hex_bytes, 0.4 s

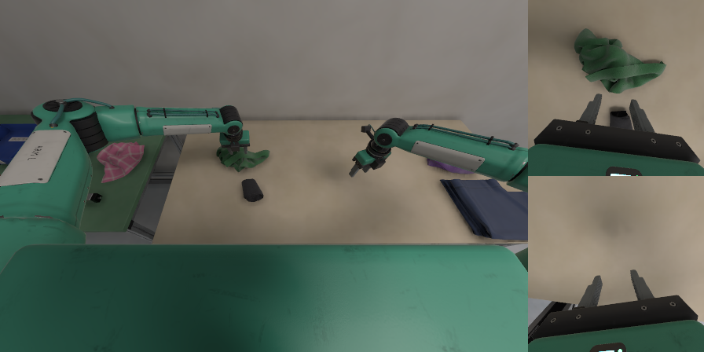R 382 588 396, -1 100 0, 94 1 35, 54. L -113 595 508, 0 98 20, 100 -1 6, 52. Base. Head 0 57. Camera 1548, 0 84 54, 100 0 0

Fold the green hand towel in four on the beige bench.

800800800800800800833A1B73E7BD7E19288C78CD800800800800800
